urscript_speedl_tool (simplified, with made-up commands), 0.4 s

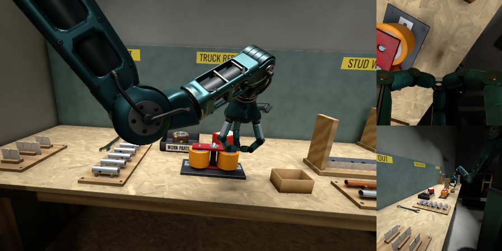R 151 210 481, 1 100 0, -10 0 -100, 14, tips 0 -16 135, 13 7 135, -13 8 136. Base. Camera 335, 1 28 96, 100 -4 0

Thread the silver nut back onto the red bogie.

speedl(in_tool([-0.057, -0.104, -0.002, 0.01, 0.01, -1.20]), a=5)
rq_move(255)
set_thumb([0.000, 0.000, 0.000])
set_index([-0.003, 0.000, 0.000])
set_middle([0.000, 0.000, -0.002])
set_base([0.000, 0.000, 0.000])
